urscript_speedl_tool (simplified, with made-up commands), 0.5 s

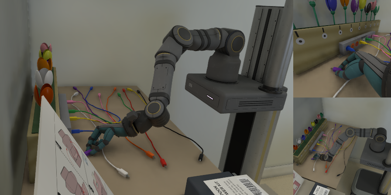R -120 402 652, -50 64 -58, -76 0 65, 0, tips 13 31 104, 13 50 105, 5 37 61. Base. Camera 413, 3 33 94, 100 -10 0

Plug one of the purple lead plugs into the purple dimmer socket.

speedl(in_tool([0.042, 0.020, -0.052, -0.05, 0.00, 0.04]), a=5)
rq_move(255)
set_thumb([-0.002, -0.014, 0.006])
set_index([-0.004, 0.013, 0.006])
set_middle([0.000, 0.001, -0.008])
set_base([0.000, 0.000, 0.000])
